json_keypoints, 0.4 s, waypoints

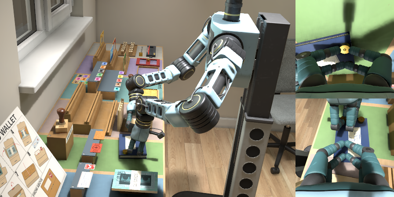R 379 140 44, -18 68 -71, 97 25 0, 0, tips 18 -6 130, 19 7 130, -19 9 129, -19 -5 129. L 368 250 13, 17 0 -98, 3 100 0, 14, tips 19 15 107, 19 -15 108, -19 -5 103, -19 6 103. Base. Camera 207 1393 795, 10 -90 -42, -99 -13 6
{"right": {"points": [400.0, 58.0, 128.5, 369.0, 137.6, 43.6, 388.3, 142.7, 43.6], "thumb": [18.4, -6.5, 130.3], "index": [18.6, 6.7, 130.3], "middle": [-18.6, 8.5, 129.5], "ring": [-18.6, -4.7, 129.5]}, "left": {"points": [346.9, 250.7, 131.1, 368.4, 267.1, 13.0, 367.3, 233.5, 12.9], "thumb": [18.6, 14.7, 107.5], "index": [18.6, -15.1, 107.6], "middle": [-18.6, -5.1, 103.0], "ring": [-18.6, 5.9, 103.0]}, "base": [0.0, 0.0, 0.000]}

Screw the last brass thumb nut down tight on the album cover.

{"right": {"points": [400.0, 57.8, 126.4, 368.8, 137.2, 41.4, 388.2, 142.2, 41.4], "thumb": [18.4, -5.1, 129.0], "index": [18.6, 3.4, 128.7], "middle": [-18.6, 6.3, 128.6], "ring": [-18.6, -2.6, 128.7]}, "left": {"points": [347.5, 251.0, 129.5, 369.7, 256.8, 11.3, 365.4, 237.0, 11.2], "thumb": [18.6, 3.9, 100.6], "index": [18.6, 1.6, 95.7], "middle": [-18.6, 0.5, 98.1], "ring": [-18.6, 0.3, 98.1]}, "base": [-0.1, -0.1, 0.000]}
